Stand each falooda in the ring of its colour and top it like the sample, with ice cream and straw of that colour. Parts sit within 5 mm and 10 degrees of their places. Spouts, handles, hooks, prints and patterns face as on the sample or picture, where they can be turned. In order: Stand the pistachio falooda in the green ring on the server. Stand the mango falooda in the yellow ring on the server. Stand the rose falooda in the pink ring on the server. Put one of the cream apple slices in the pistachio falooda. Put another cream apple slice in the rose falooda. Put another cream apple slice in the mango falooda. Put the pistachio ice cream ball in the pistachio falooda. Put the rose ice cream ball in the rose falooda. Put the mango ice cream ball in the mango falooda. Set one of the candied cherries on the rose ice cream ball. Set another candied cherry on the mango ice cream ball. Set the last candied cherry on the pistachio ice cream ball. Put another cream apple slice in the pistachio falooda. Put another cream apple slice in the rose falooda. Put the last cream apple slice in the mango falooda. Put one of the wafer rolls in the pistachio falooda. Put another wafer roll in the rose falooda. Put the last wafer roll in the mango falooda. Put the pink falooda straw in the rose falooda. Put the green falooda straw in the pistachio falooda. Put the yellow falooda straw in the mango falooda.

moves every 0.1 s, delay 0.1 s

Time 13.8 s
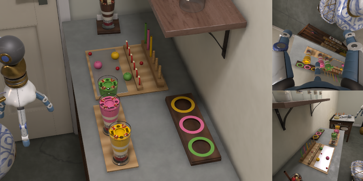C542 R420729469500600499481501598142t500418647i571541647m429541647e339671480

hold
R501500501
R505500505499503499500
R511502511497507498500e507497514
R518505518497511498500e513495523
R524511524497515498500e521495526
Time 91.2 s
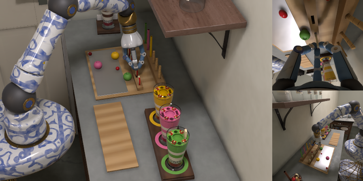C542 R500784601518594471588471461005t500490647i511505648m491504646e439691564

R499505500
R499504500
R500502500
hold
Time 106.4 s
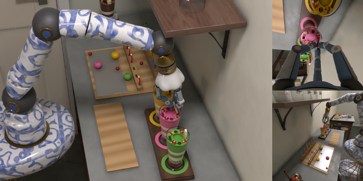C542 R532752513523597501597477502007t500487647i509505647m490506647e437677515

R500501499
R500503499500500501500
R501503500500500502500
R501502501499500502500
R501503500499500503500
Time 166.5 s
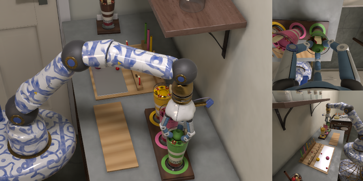C542 R532760486500600499468499405030t500477647i521512647m480512646e455703513

Rt500499500i502501500m498501500
Rt500498500i502502500m498501500
R500500500t500497500i503502500m498501500
Rt500498500
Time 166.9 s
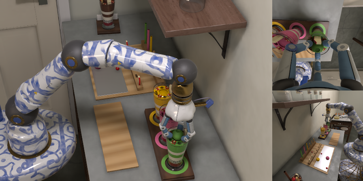C542 R532760486500600499468499405033t500475647i521512646m478513647e455703513

Ri504502500
Rm499501500
R500496500t500497500i506504501m497502500
R500487500i506504501m496503500
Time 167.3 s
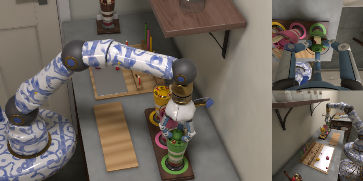C542 R532760487500600499468499405036t500474647i523512646m478513646e455703513

R499483501501500496500m497502500
R498487504502500490500i500501500m499501500
R493489513503500485500i498499500
R487488527503499484500
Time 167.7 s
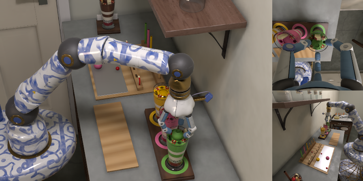C542 R532754487507600500468502405045t500471647i528516647m474515646e451700513

R482489541502497488500
R479493551501496493500
R478496556499494498500
R476498558498491502500
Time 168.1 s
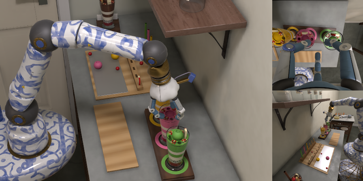C542 R526750504525597504473511404043t500471647i526515647m474515646e430688519

R476502559497490504500
R475505558496489506500
R475508557496489506500
R474512556497489506500
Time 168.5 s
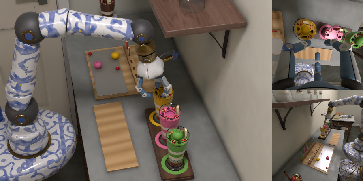C542 R515751529521598502486505401043t500471647i526515647m474515646e421686524

R472514554497489506500
R470515553497489506500
R467516551497489506500
R464517549498489505500
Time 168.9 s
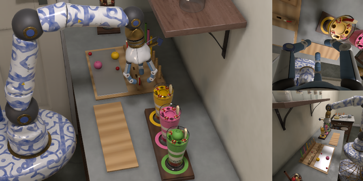C542 R503757554513599500503499400043t500471647i526515647m474515646e419685528

R462517547498488504500
R460517546498488504500
R461518546498489504500
R463519547499489503500
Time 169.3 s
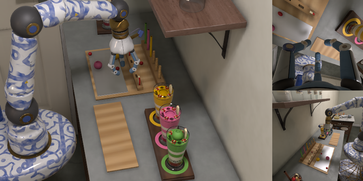C542 R486765575507600497520496402043t500471647i526515647m474515646e417685531

R466521548499489502500
R469523549499490501500
R472524550499492501500
R474525550499493502500
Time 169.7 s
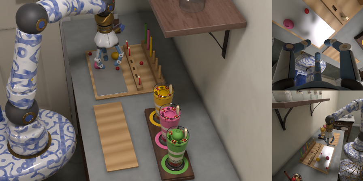C542 R471774597504600495536494407043t500471647i526515647m474515646e420687539

R478525546500495503500
R484522539500497504500
R490518527500499505500
R495514514500500504500
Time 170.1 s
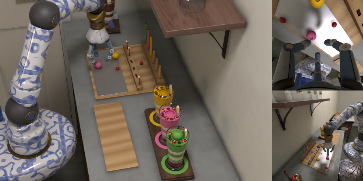C542 R461785617501600493544493410043t500471647i526515647m474515646e427694553

R499509505500500503500
R500504501
R501502500
hold
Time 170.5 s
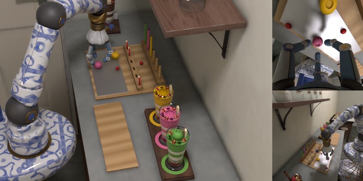C542 R460789621496600492544494410043t500471647i526515647m474515646e430697557

hold
hold
R500506499
R501512499501500500500
R501513500
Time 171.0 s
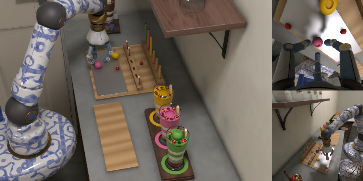C542 R460791620496600492544495410043t500471647i526515647m474515646e430697557

R500511500
hold
hold
R500500499
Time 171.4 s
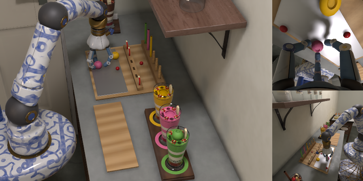C542 R460795621496600493544496410043t500471647i526515647m474515646e431698558

hold
R500500500t500503500i498499500m502499500
Rt500505500i496497500m504498500
R500501500t500505500
Rt500505500i496497500m504498500
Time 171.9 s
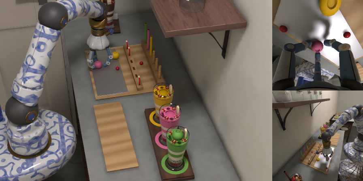C542 R460795621496600493544496410037t500474647i524513647m477514646e431698558

Rt500505500i496498500m504497500
Rt500505500i496498500
Rt500502499i498499499m501499499
R500498500t500505497i494497497m506496497
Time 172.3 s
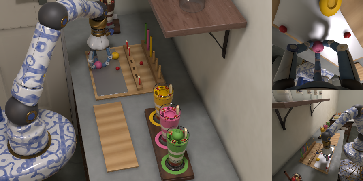C542 R460796621496600493544496410031t500478647i521512647m479513647e431698558

R500491499
R501482497500500499500
R507475487500501498500t500504499m505497498
R514471474500503498500i496496498
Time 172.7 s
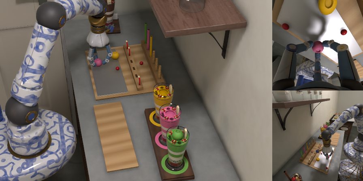C542 R460792620497600493544495410030t500478646i520512646m479512646e430697557

R521473460500505500500
R525477451500507501500
R528480449500510501500
R530482448499512501500
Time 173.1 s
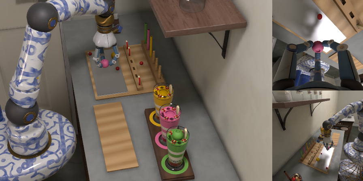C542 R468780604497600494538496407030t500478647i520511646m479512646e426690545

R531483448499513501500
R530483447499513501500
R529482447499513500500
R527480448499513500500
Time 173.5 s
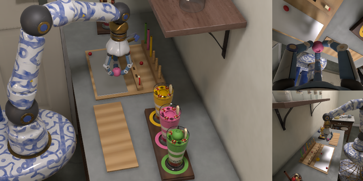C542 R483771578494600495517496402030t500478647i520511646m479512646e423687536

R524478448499513500500
R523476447499513500500
R526479447499514500500
R531483450499514500500
